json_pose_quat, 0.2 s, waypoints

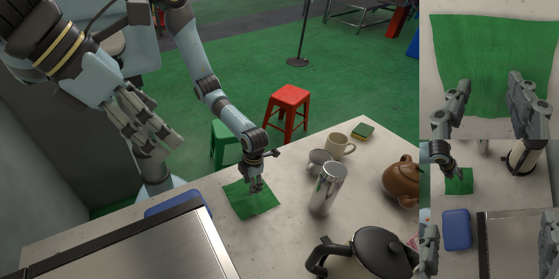R 643 39 543, 6 53 -85, 100 -2 6, 104. L 492 312 46, 1 -1 -100, 100 -2 1, 44. Camera 939 10 768, -70 25 -67, 39 92 -7
{"right": {"position": [0.643, 0.039, 0.543], "rotation": [0.174, -0.680, -0.678, -0.217], "gripper": 0.104}, "left": {"position": [0.492, 0.312, 0.046], "rotation": [0.007, 0.713, 0.701, 0.000], "gripper": 0.044}}

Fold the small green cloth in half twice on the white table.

{"right": {"gripper": 0.103}, "left": {"position": [0.494, 0.313, 0.039], "rotation": [0.002, 0.705, 0.709, 0.002]}}
